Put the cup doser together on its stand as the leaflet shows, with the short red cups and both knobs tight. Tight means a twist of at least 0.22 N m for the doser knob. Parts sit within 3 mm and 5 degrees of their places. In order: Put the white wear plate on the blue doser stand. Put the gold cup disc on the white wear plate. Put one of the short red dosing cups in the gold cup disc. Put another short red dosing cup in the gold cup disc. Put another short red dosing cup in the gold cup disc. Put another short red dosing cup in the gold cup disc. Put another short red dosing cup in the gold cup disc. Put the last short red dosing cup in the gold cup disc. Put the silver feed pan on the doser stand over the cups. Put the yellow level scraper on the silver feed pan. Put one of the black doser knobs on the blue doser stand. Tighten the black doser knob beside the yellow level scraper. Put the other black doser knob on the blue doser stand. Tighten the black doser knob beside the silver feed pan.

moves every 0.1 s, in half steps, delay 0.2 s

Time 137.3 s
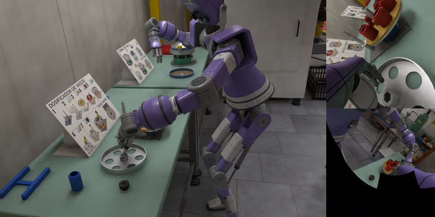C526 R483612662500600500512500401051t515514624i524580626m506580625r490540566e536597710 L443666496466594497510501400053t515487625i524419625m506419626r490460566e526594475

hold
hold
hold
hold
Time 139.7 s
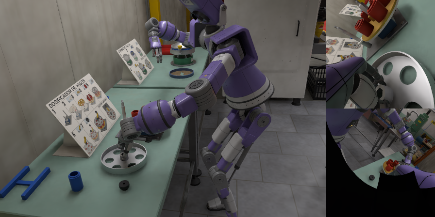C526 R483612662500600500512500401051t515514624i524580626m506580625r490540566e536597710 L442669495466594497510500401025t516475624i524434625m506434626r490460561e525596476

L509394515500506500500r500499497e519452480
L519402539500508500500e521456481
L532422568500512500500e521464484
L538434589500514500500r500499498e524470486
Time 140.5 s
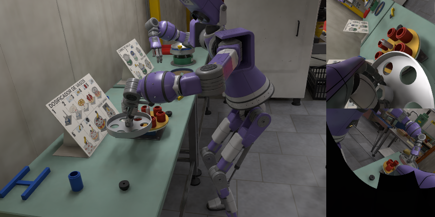C526 R483612662500600500512500401051t515514624i524580626m506580625r490540566e536597710 L451637515465594500498500400025t516475624i524434625m506434626r490458556e533581470

L543450595500514500500
L543446598502514501500
L545454597501514498500
L541476591501516498500e468486517
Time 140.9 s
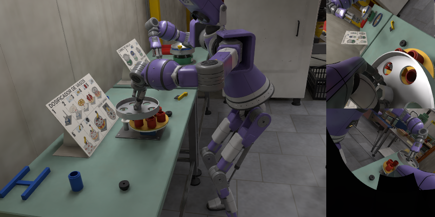C526 R483612662500600500512500401051t515514624i524580626m506580625r490540566e536597710 L459628532465594503490499401025t516475624i524434625m506434626r490458556e532577470

L536502582501516498500e468492517
L523530550500512500500e476506514
L510542519e491516505
L503534500e500514500
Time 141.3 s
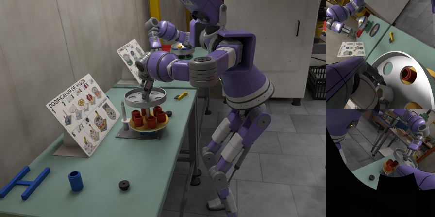C526 R483612662500600500512500401051t515514624i524580626m506580625r490540566e536597710 L468624553466594507478500402025t516475624i524434626m506434626r490458556e527574473

L500510497503502500500e499506502
hold
L500496500500500500500
hold
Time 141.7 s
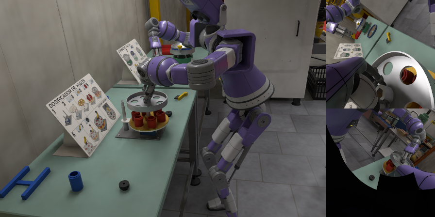C526 R483612662500600500512500401051t515514624i524580626m506580625r490540566e536597710 L469630554467594509476500403025t516475624i524434625m506434626r490458556e525577473

Lt501469489i498516495r500499500
L502500501
L500516500500502500500
L497532500500502497500
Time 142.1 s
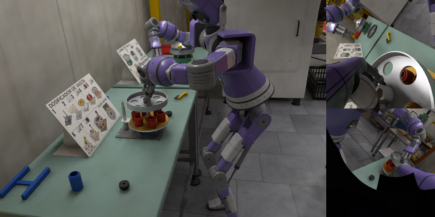C526 R483612662500600500512500401051t515514624i524580626m506580625r490540566e536597710 L469630554467594508476500403025t516475624i524434625m506434626r490457556e525577473

L497532500500502497500
L500522500
L502518501
L502520501
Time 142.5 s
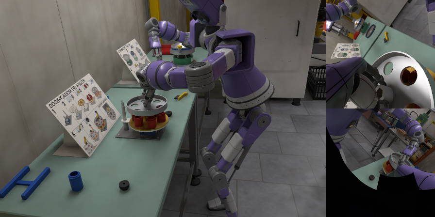C526 R483612662500600500512500401051t515514624i524580626m506580625r490540566e536597710 L468636554468594509475500403025t515475624i524434625m506434626r490457556e524579474

L500522500
L500522500
L500518500
L500514500
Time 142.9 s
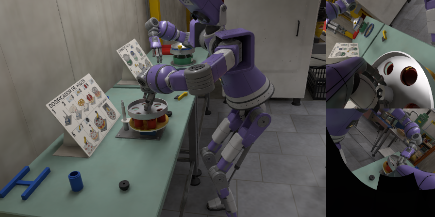C526 R483612662500600500512500401051t515514624i524580626m506580625r490540566e536597710 L468641554468594509475500403025t515475624i525434625m506434626r490457556e524581474

hold
hold
hold
hold
L501492498e499488502
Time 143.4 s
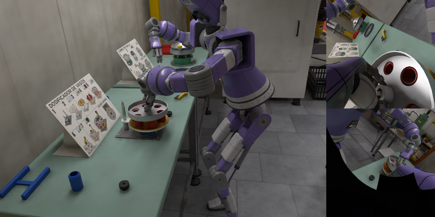C526 R483612662500600500512500401051t515514624i524580626m506580625r490540566e536597710 L468642554468594509475501403025t515475624i525435625m505435626r490457556e524582474

L500476500
L500460500
L502452501i496517494
L502452501
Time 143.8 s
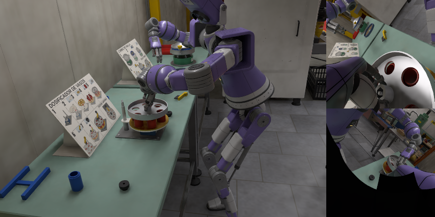C526 R483612662500600500512500401051t515514624i524580626m506580625r490540566e536597710 L468640554468594509475500403024t515474624i525434626m505436626r490457556e524581475

L500462500
L500476500
hold
hold
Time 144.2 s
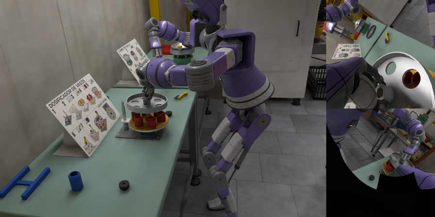C526 R483612662500600500512500401051t515514624i524580626m506580625r490540566e536597710 L468632554468594509475500403024t514474624i524434625m505436625r490457556e524578474

hold
L498492499502490494500
L497490500503482490500
L498504499503482490500
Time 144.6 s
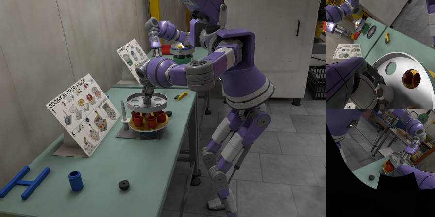C526 R483612662500600500512500401051t515514624i524580626m506580625r490540566e536597710 L468632554468594509475500403024t514474624i524434625m505436625r490457556e524578474

L498522499501488493500
L500528497501494496500e500504500
L500522500
L502520501
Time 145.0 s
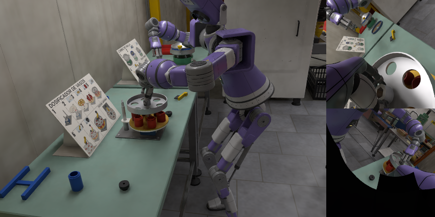C526 R483612662500600500512500401051t515514624i524580626m506580625r490540566e536597710 L468634554474596507487503401024t514474624i523434625m505436625r490457556e524578474

L502522501
L500524500
L500524500
L500520500
